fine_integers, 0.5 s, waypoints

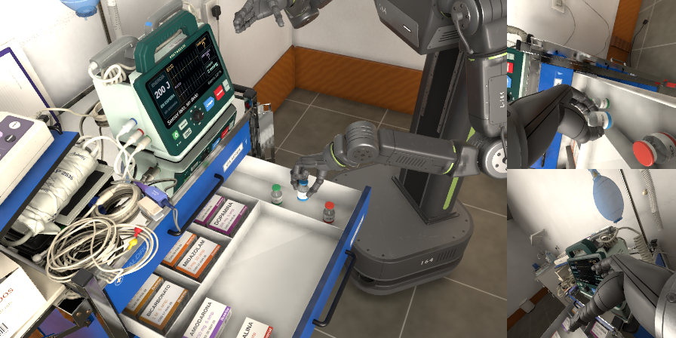R 461 -27 412, 37 89 -25, 93 -37 4, 81, tips 13 -10 103, 18 89 104, 3 90 105, -11 90 102, -24 88 86. L 439 206 86, 44 21 -87, -42 91 0, 22, tips 13 -21 105, 20 -56 106, 5 -56 105, -9 -34 50, -18 -34 45. Camera 714 892 866, -16 -70 -69, -96 28 -7
46086,-2738,41221,-16979,-11805,-13484,8060,1253,-1035,10329,1775,8898,10428,330,8962,10528,-1055,8989,10218,-2364,8785,8576,43908,20554,8612,-5684,25814,1499,2234,1250,-2088,10453,1991,-5608,10575,494,-5557,10524,-864,-3450,5009,-1810,-3409,4509

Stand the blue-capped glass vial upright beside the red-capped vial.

46097,-2683,41216,-16986,-11804,-13484,8060,1252,-1034,10329,1776,8898,10428,330,8961,10528,-1056,8989,10218,-2365,8784,8576,43871,20531,5038,-5765,25809,1430,875,1330,-2919,10321,1919,-5102,10454,492,-5175,10401,-883,-3472,5004,-1773,-3410,4500
